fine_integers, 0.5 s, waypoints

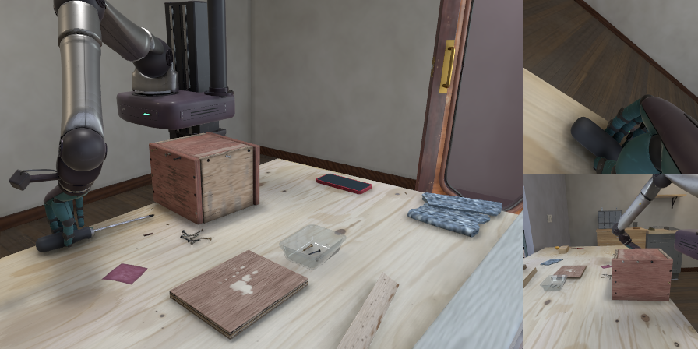R 495 247 19, 0 0 -100, -5 -100 0, 24, tips 17 27 124, 20 66 126, 4 66 125, -12 61 122, -28 61 109. Camera 825 1052 422, -73 -60 -32, -64 77 0
49545,24721,1937,-31364,823,-54,2395,1727,2706,12421,1994,6612,12589,440,6590,12493,-1242,6135,12179,-2770,6107,10903

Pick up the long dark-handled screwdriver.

49571,24934,4930,-31363,830,-67,932,1807,6303,10820,1978,4264,11775,489,5601,12099,-1152,5541,12022,-2754,6176,10905
